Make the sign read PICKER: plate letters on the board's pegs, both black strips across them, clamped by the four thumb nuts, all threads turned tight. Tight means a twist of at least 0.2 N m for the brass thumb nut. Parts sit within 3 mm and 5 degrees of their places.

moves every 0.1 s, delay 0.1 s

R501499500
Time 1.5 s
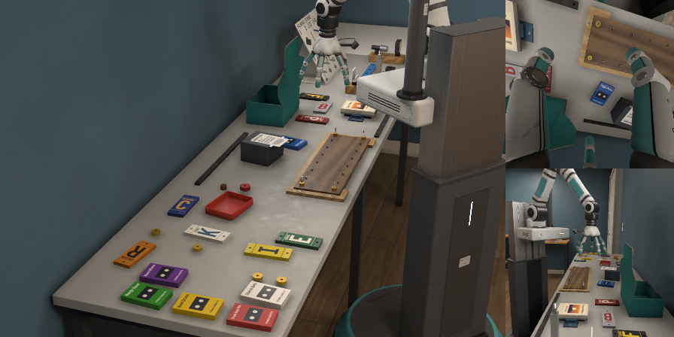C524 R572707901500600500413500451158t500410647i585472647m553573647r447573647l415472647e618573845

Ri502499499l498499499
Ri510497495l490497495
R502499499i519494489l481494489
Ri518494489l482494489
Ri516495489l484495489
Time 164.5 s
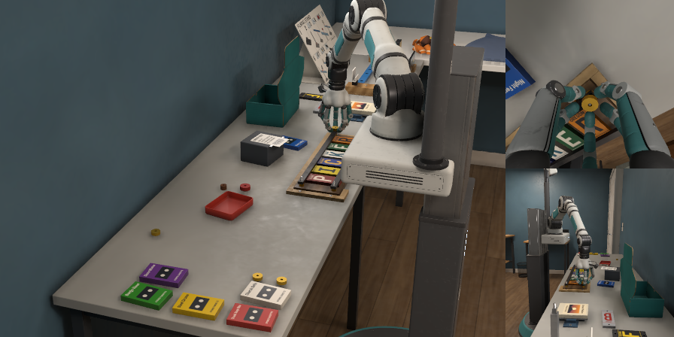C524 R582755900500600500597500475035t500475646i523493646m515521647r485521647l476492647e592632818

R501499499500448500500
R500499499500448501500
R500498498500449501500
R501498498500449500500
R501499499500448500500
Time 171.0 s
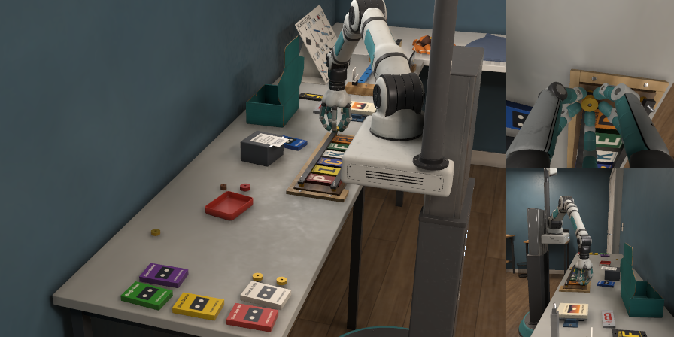C524 R582755900500600500542500409033t500475647i523493646m515520647r486520646l477492647e592632818

R500498499501467500500m500501499
R500498499500457500500
R500499499500451500500m500499500
R500499499500449500500
R501499499500449500500
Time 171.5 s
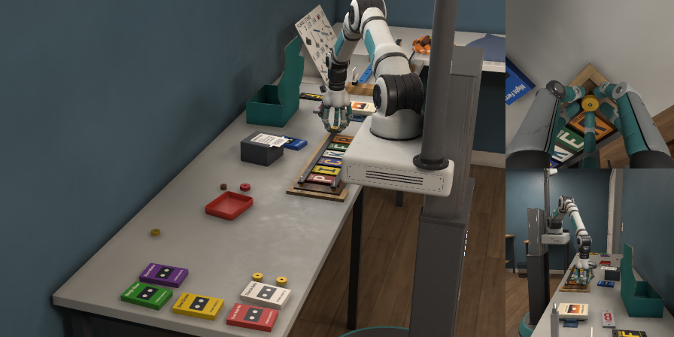C524 R581755900500600500594500467034t500475646i523492646m515520647r485520646l476492647e592632818

R501499499500449500500
R501499499500449500500
R500498499500449500500
R500498499500449500500
R500499499500449500500
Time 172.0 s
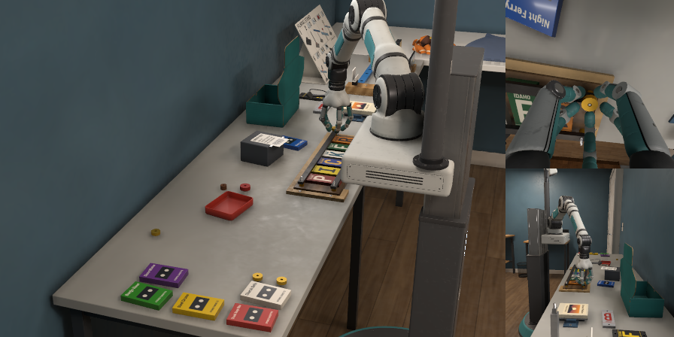C524 R581755900500600500581500559034t500475646i523492646m515520647r485520646l476492647e592632818

R501499499500450500500
R501499499500450500500
R501499499500449500500
R500499499500449500500
R500499499500449500500
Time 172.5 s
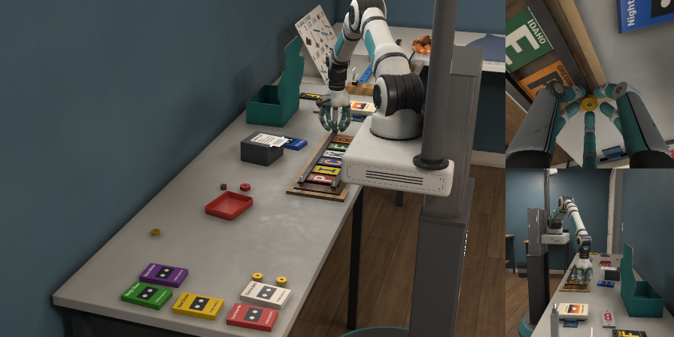C524 R582755900500600500498500600034t500475646i523492646m515520647r485520646l476492647e592632818

R500499499500449500500
R501499498500449500500
R501498498500449500500
R500498499500449500500
R500499499500449500500
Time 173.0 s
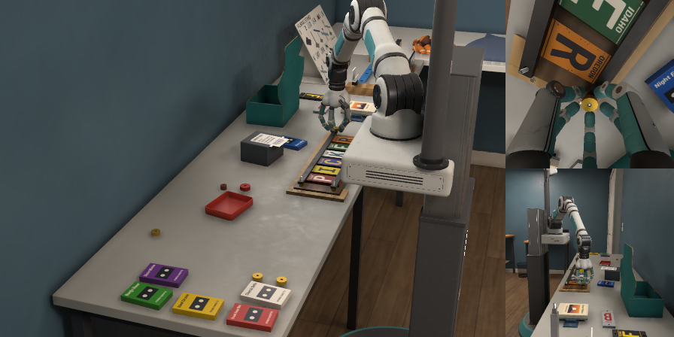C524 R582755900500600500416500555034t500475646i523492646m515520647r485520646l476492647e593632818

R500499499500449500500
R501499499501449500500
R501499499501449500500
R501498499500449500500
R500498499500449500500
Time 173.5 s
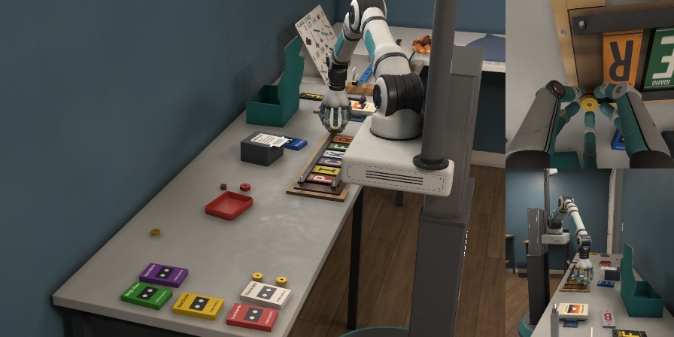C524 R582755900500600500407500462034t500475646i523492646m515520647r485520646l476492647e593632818

R500499499500450500500
R500499499500459500500t500502500i498501500m498498500r501498500l504502500
R500499499500478500500t500504500i496501500m497496500r503496500l505502500
R501499498501492500500t500504500m497496500l506502499
Rt500504500i496501500m497496500r503496500l506502499
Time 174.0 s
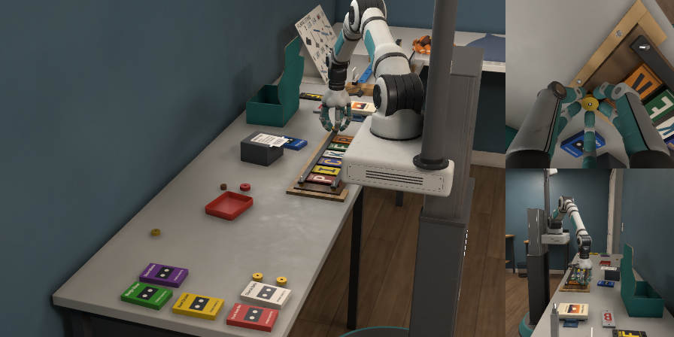C524 R581755900500600500444500417027t500478646i521493646m513517647r487518646l480494647e592632818

R501498499500498500500t500504500i496502500m497496500r503496500l505502500
Rt500499500i496502500m497496500r503496500l501500500
R500499499500509500500t500501500i499500500m499498499r501499500l502501499
R500499499500530500500t500506497i492502496m494492495r505493496l510503495
R500500499500547500500t500512494i485505491m490487490r509487491l517505490
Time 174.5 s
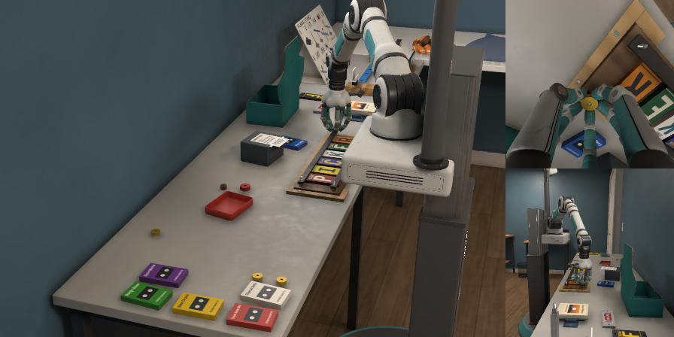C524 R581755900500600500430500429023t500479647i518493647m511515647r489516647l482494647e592632818

R500499499500553500500t500512494i484506490m489487490r509486490l517505490
R501499499500553500500t500512493i483507489m488486489r509485489l518505489
R501498499500553500500t500513493i482508489m488485489r510483489l520506488
R501498499500553500500t500514492i482509488m487484488r510483488l521506487
R500498499500553500500t500514493r510482488
